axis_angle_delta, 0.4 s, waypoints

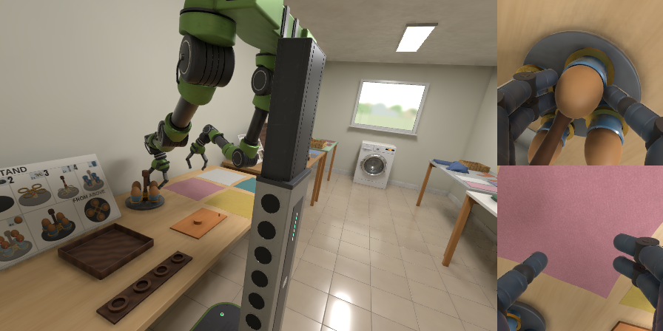R 554 -357 958, 0 0 -100, -86 -51 0, 61, tips 0 -39 145, 12 39 147, -12 38 146. L 605 -75 904, 20 18 -96, -88 -40 -26, 41, tips 0 30 146, 12 -29 146, -12 -27 146. Base. Camera -336 763 1381, 42 -87 -26, -88 -46 11

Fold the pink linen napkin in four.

right position: 0.1 0.1 0.0; rotation: -0.52 0.16 0.84 0.5; gripper: 6.1; thumb: 0.0 0.0 0.0; index: 0.0 0.0 0.0; middle: 0.0 0.0 0.0
left position: 0.0 0.0 -0.1; gripper: 6.0; thumb: 0.0 0.9 0.0; index: 0.0 -0.9 0.0; middle: 0.0 -1.0 0.0
base: 0.0 0.0 0.0
